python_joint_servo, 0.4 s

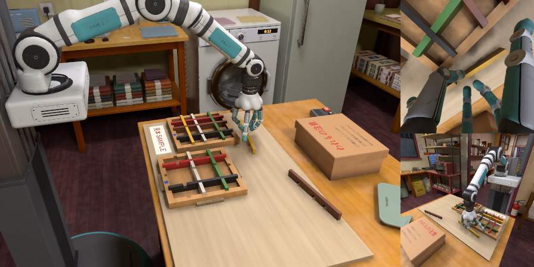R joints -2 65 65 2 50 9, 732 35 62, 0 3 -100, 99 -14 -1, 25, tips 0 -20 147, 111 -36 131, 12 16 147, -12 17 146, -111 -36 130. Torso joints 784. Base. Camera 277 -1018 710, 21 83 -51, 97 -25 -1
arm.servo_j([-0.040, 1.136, 1.137, 0.036, 0.868, 0.155])
arm.gripper.move(0.025)
arm.move_thumb(0.000, -0.020, 0.147)
arm.move_index(0.111, -0.036, 0.131)
arm.move_middle(0.012, 0.016, 0.147)
arm.move_ring(-0.012, 0.017, 0.146)
arm.move_little(-0.111, -0.036, 0.130)
torso.move(0.784)
base.move(0.000, 0.000, 0.000)

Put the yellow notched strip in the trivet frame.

arm.servo_j([-0.038, 1.138, 1.137, 0.038, 0.864, 0.153])
arm.move_index(0.113, -0.037, 0.129)
arm.move_middle(0.012, 0.016, 0.146)
arm.move_little(-0.113, -0.037, 0.128)
